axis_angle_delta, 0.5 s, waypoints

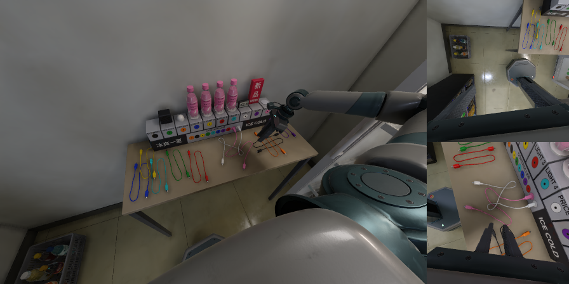R 470 -493 114, 20 28 -94, 82 -57 0, 27. L 405 476 505, -12 -4 -99, 3 -100 3, 128. Base. Head -27 50. Camera 122 -35 685, 58 -29 -76, -45 -89 0

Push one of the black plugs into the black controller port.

right position: -2.1 -1.6 -4.8; rotation: 0.01 0.00 1.00 31.3
left position: 0.0 0.0 0.0
base: 0.0 0.0 0.0
